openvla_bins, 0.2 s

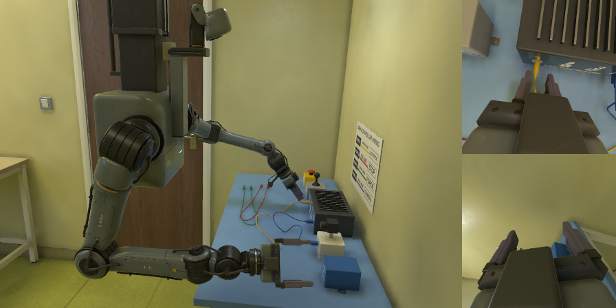R 200 287 927, 100 0 -2, 0 98 -20, 94. L 336 205 1709, 57 81 14, -15 27 -95, 30. Base. Camera 720, 2 -96 -27

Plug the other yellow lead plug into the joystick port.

128 128 128 128 128 128 255 106 120 106 133 141 136 83 128 128 128
